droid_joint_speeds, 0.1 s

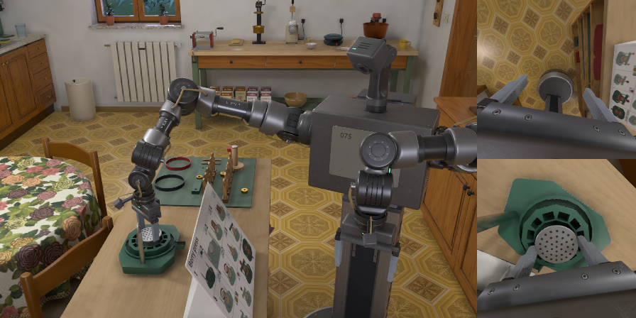R joints -50 120 13 89 -50 20 134, 442 -615 80, 0 0 -100, -36 -93 0, 80. L joints 118 12 -106 90 -81 27 167, 538 108 260, 0 0 -100, 0 -100 0, 110. Torso joints 724. Base. Camera 1411 260 932, -80 -43 -42, -47 88 -2

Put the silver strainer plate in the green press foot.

[-0.14, 0.02, 0.05, -0.03, 0.08, -0.02, 0.04, 0.36, 0.00, 0.00, 0.00, -0.01, 0.00, 0.00, -0.01, 0.00, 0.000, 0.000, 0.000, 0.00]
